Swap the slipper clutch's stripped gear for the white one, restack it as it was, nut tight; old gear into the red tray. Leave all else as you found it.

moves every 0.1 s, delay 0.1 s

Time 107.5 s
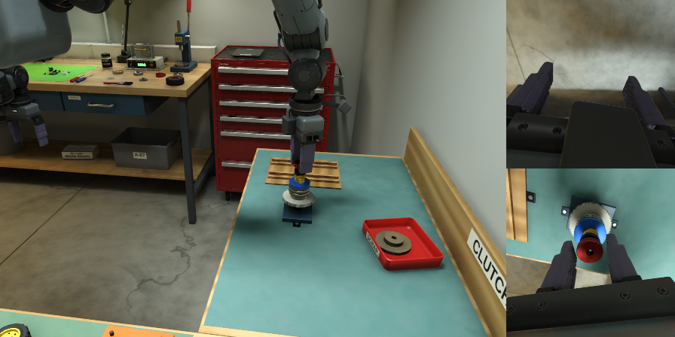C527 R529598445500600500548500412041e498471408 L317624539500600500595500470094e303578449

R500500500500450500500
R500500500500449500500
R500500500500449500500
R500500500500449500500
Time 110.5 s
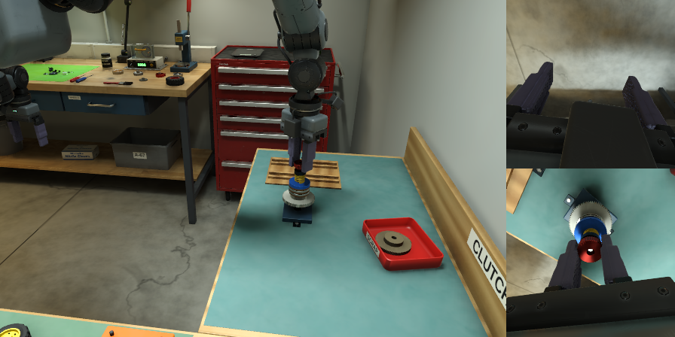C527 R528598445500600500550500413029e498471407 L317624539500600500595500470094e303578449

R501500500500551500500
R501500499500550500500
R501500499500551500500
R501500499500551500500
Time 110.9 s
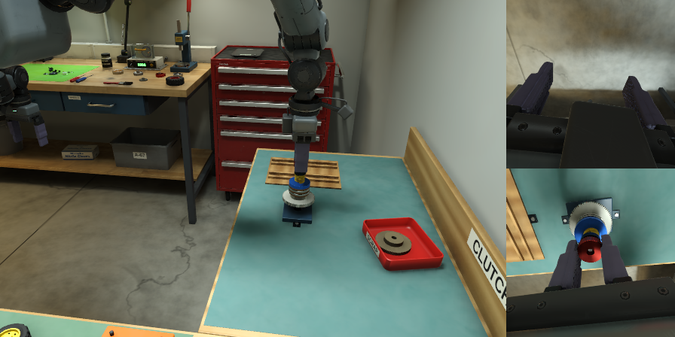C527 R528598445500600500474500403029e497474404 L317624539500600500595500470094e303578449

R501500499500551500500
R501500499500551500500
R501500499500551500500e498508492
R501500499500551500500
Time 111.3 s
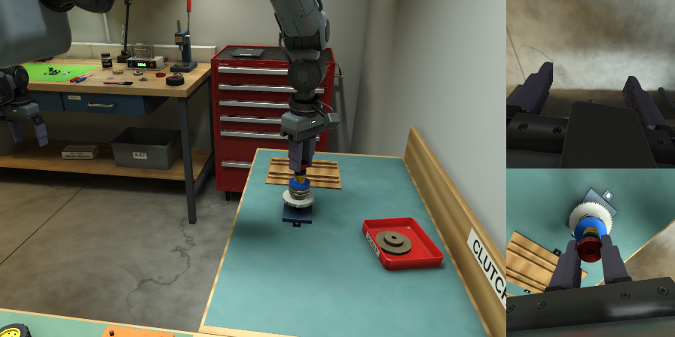C527 R528598445500600500419500442029e497476403 L317624539500600500595500470094e303578449

R501500499500551500500
R501500499500551500500
R501500499500551500500
R500500499500551500500
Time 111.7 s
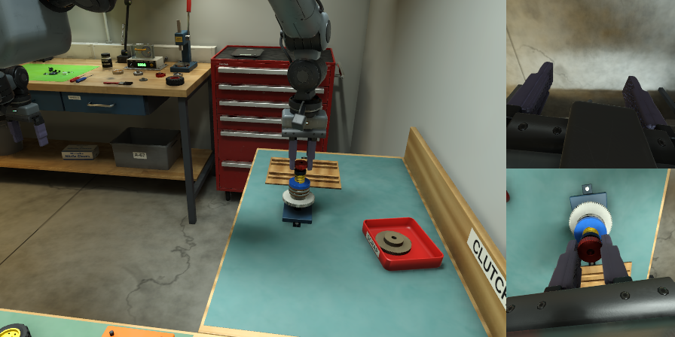C527 R528598445500600500401500517029e496479400 L317624539500600500595500470094e303578449

R500500499500551500500e498507494
R500500499500551500500
R500500499500550500500
R500500499500550500500
